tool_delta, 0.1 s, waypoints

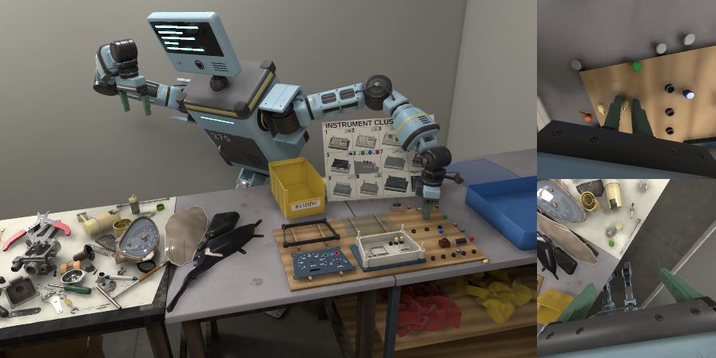R -505 417 1420, 0 100 0, -81 0 59, 110. L 482 772 1169, -4 100 1, -26 0 -97, 18. Base. Camera 792, -3 46 89, 100 7 0

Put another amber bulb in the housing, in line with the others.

R500500499500500500500 L500500501500500501492 B500500500
